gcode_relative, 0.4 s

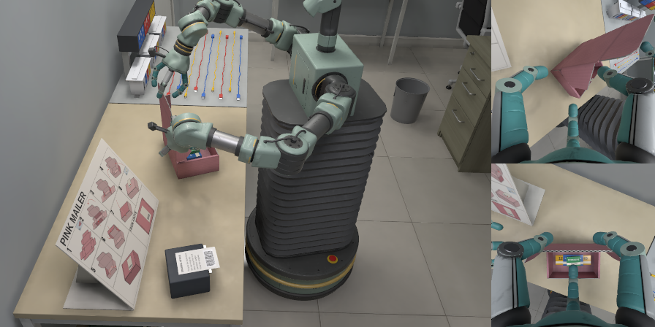R 601 44 304, 47 7 -88, -30 -93 -24, 70, tips 0 -43 147, 37 21 147, -37 22 146. L 579 234 227, 11 -72 -68, 10 -67 73, 85, tips 0 50 147, 44 -26 147, -44 -25 147. Base. Camera 620 1412 1105, -17 -75 -64, -98 20 3

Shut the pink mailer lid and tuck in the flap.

T1 G91 G1 X7.2 Y0.5 Z-43.7 A2.3 B-16.3 C-0.4 S69.6
T2 G91 G1 X1.0 Y0.2 Z-0.6 A0.0 B0.0 C0.0 S85.7
